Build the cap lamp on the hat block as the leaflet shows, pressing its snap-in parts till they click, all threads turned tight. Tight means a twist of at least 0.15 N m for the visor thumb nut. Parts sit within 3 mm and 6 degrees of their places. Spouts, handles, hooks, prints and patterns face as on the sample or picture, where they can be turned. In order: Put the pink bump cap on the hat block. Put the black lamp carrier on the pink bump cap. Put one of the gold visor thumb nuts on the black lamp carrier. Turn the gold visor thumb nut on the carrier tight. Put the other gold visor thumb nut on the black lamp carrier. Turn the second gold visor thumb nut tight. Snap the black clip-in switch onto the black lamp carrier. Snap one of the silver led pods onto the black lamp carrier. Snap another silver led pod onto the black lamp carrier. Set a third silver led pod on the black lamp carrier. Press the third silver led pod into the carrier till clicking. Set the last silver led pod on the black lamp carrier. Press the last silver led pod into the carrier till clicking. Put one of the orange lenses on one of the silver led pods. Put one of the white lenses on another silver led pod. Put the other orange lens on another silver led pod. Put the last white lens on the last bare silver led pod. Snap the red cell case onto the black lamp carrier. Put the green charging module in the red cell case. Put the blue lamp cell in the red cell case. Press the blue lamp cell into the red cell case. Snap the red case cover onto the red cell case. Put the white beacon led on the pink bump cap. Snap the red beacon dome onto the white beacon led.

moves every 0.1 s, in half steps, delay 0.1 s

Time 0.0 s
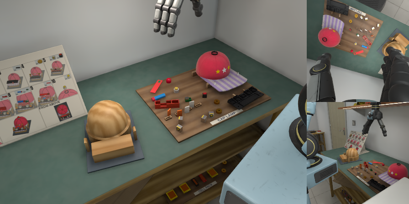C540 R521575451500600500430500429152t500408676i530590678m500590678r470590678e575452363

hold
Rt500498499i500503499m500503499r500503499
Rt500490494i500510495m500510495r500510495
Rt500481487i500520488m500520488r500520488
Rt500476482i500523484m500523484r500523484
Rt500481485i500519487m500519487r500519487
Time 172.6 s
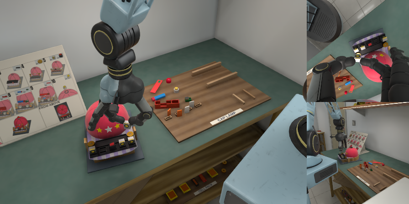C540 R468624378495600501400495505011t500481658i530599675m500516660r470595676e531463344

R415548482500452500500e427546517
R440560487499468501500e431544519
R468558494499484501500e448536520
R489544499
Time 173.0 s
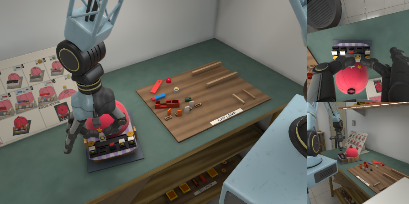C540 R452634374497600499404496474011t500481658i530599675m500516660r470595676e517472347

R500524500500500503500
R503508500
hold
hold
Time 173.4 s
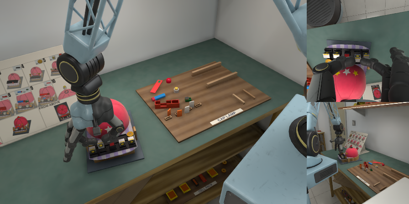C540 R452639374496600499404495473011t500481658i530599675m500516660r470595676e515473349

R500506500500500497500
R501512501502500496500
R499516501502500496500
R500514500500500497500
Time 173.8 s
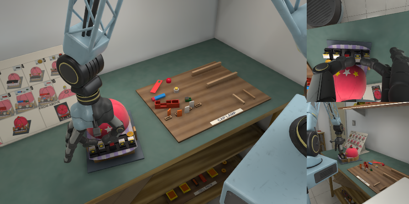C540 R452640374497600500404497473011t500481658i530599675m500516660r470595676e513475348

R501510501
R501508501
R500506500
R500504500
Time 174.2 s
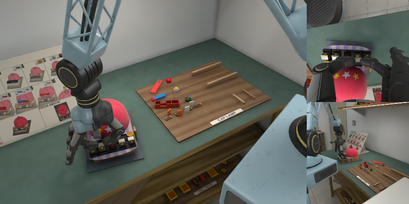C540 R452643374498600499404498473011t500481658i530599675m500516660r470595676e511476348

R500502500
hold
hold
R500502500t500505498m500493497
Rt500500499m500499500
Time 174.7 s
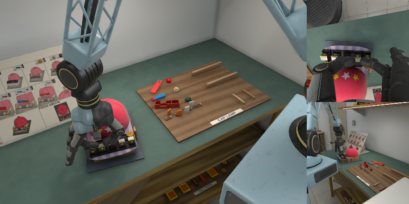C540 R452643374498600499404498473011t500481658i530599675m500516660r470595676e511476349

R500500500t500499500m500501500
R500496500
R500492500t500499500m500502500
R497488500501500499500t500497500i500506497m500503500r500507497
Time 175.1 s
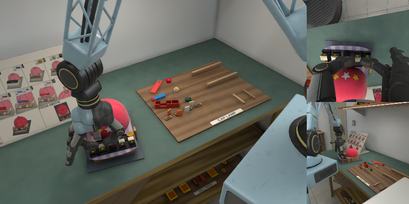C540 R452643374498600499404498473012t500480658i530599675m500516660r470595676e511476349

R489490497502500496500t500494500i500514491m500506500r500516491
R478492493t500492500i500518488m500509500r500517490
R468498491500500494500t500490500i500516489m500511500r500516490
R467500490502500493500t500492500i500511491m500509500r500512491
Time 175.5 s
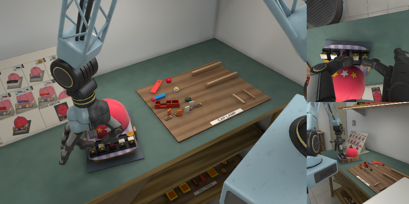C540 R449641374500600500404500473026t500474658i530615665m500523660r470610667e510477346

R474504491i500506495r500511492
R485504495500500497500i500505496r500508494
hold
R499500501i500503497r500501499
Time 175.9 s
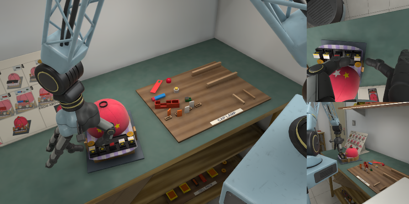C540 R444641372504600501404504473039t500468658i530622659m500530660r470624657e507479344

Ri500503497
hold
Ri500504496r500502498
R500504500
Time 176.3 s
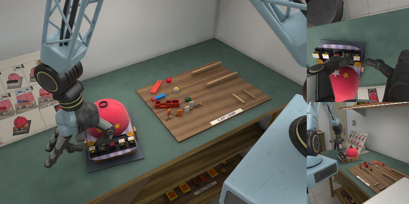C540 R444641372504600501404504473040t500467658i530622659m500531660r470623659e507479344

R501510501
R504518502
R507524502
R508528500t500499501
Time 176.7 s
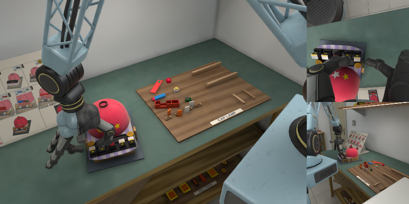C540 R445643372504600501404504473038t500469656i530622659m500531660r470623659e506480345

R508534503
R507536502t500497505
R504536502500500503500t500495507
R503534500t500493510
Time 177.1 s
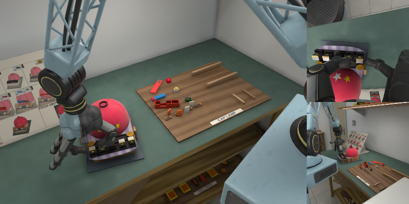C540 R446645373505600501404506473035t500472651i530622659m500531660r470623659e505481345

Rt500491511
R497526500t500490513
R493510498t500488514
R490494498t500487514
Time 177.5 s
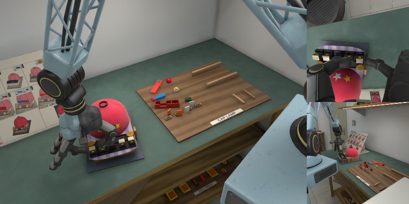C540 R446644373506600502404506473037t500471654i530622659m500531660r470623659e505481344

R493478498t500488512e516484497
R497474500t500489509e517484495
Re511488501
R500494500t500504496
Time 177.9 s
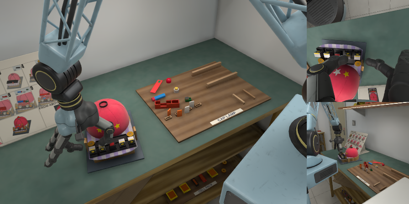C540 R444640372504600501404504473048t500459666i530622659m500531660r470623659e507479343

Rt500507493
Rt500507493
R500496500t500501496i500503497m500498500r500502498
R504486502t500502498m500495500
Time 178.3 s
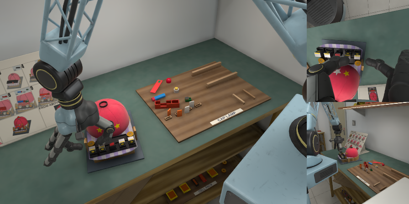C540 R444640372504600501404504473041t500466659i530622660m500530660r470623659e508478343

R514474506500498500500t500505499
R537470515500494500500t500507500i500503497m500495500
R561472526500490500500m500495500
R588482539500482500500t500504500m500495500
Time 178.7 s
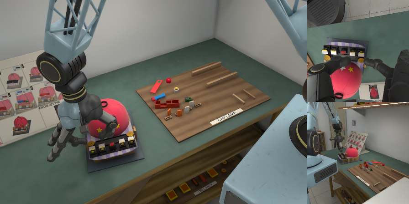C540 R451634375503600501405504469029t500471658i530621660m500524660r470622660e514473345

R605490549500474500500t500503500
R614500556499470501500t500503500
R614504562499468501500t500504500
R609508566500468500500t500500499m500498499
